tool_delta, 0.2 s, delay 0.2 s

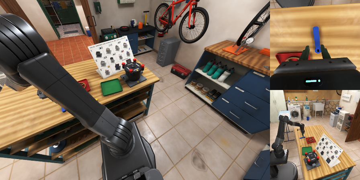R -530 522 376, 0 100 0, -84 1 -54, 40. Base. Camera 586, 0 74 67, 100 0 0

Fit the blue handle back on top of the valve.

R501510507499500493500
